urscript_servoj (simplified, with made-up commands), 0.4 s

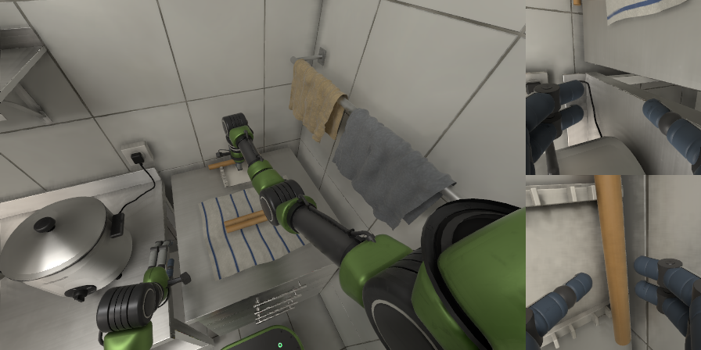R joints -6 51 50 1 -107 6, 801 -150 341, 56 0 -83, 83 0 56, 35, tips 0 -27 146, 12 25 147, -12 25 147. L joints -12 -23 147 -1 -101 2, 436 152 381, 88 -15 -46, -45 8 -89, 49, tips 0 34 145, 12 -33 147, -12 -33 147. Torso joints 592. Base. Head -20 48. Camera 108 -27 1009, 63 -23 -75, -34 -94 0
right: servoj([-0.1081, 0.8850, 0.8799, 0.0138, -1.8711, 0.1134])
right: rq_move(184)
right: set_thumb([0.000, -0.027, 0.146])
right: set_index([0.012, 0.025, 0.147])
right: set_middle([-0.012, 0.025, 0.147])
left: servoj([-0.2080, -0.3994, 2.5634, -0.0143, -1.7649, 0.0273])
left: rq_move(155)
left: set_thumb([0.000, 0.034, 0.145])
left: set_index([0.012, -0.033, 0.147])
left: set_middle([-0.012, -0.033, 0.147])
set_torso([0.592])
set_base([0.000, 0.000, 0.0000])
set_head([-0.3475, 0.8384])

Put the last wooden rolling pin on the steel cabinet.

right: servoj([-0.1055, 0.9455, 0.7223, 0.0140, -1.7741, 0.1095])
right: set_index([0.012, 0.026, 0.147])
left: servoj([-0.2081, -0.4004, 2.5638, -0.0142, -1.7642, 0.0272])
set_base([0.000, 0.000, -0.0001])
